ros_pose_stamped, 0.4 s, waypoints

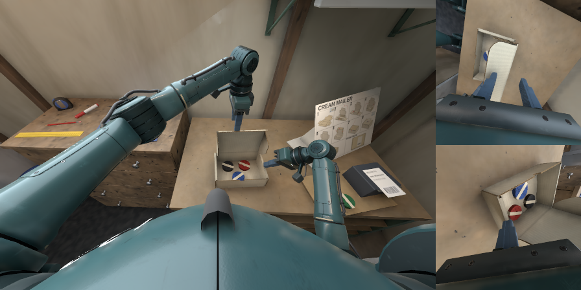R 453 -210 84, 26 58 -77, -4 80 59, 0. L 528 -67 254, -1 1 -100, 100 9 -1, 48. Base. Head 0 49. Camera 106 1 605, 66 0 -75, 0 -100 0
right_pose: {position: {x: 0.4526, y: -0.2097, z: 0.0844}, orientation: {x: 0.023, y: 0.941, z: 0.312, w: 0.132}}
right_gripper: {position: 0.0000}
left_pose: {position: {x: 0.5277, y: -0.0667, z: 0.2544}, orientation: {x: -0.673, y: -0.739, z: 0.000, w: 0.007}}
left_gripper: {position: 0.0484}
base: {forward: 0.0000, left: 0.0000, turn_left: 0.000}
head: {pan: 0.000, tilt: 0.850}

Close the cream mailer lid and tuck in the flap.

right_pose: {position: {x: 0.4527, y: -0.2090, z: 0.0775}, orientation: {x: 0.024, y: 0.943, z: 0.307, w: 0.130}}
right_gripper: {position: 0.0003}
left_pose: {position: {x: 0.5154, y: -0.0676, z: 0.2285}, orientation: {x: -0.674, y: -0.739, z: 0.000, w: 0.008}}
